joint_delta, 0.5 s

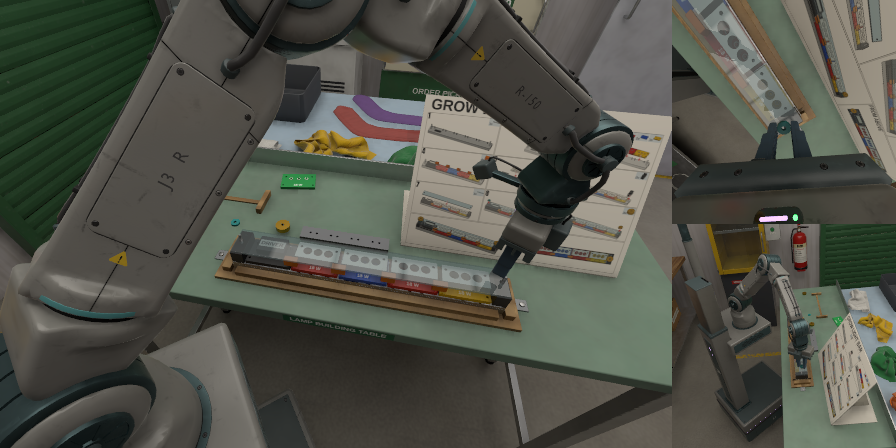R joints 73 40 -33 89 24 58 -134, 16 -562 102, 0 0 -100, 38 -92 0, 19. Torso joints 496. Base. Camera -132 -162 509, 62 -35 -71, -48 -88 1

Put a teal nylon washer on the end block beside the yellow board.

R516519501484510499498491
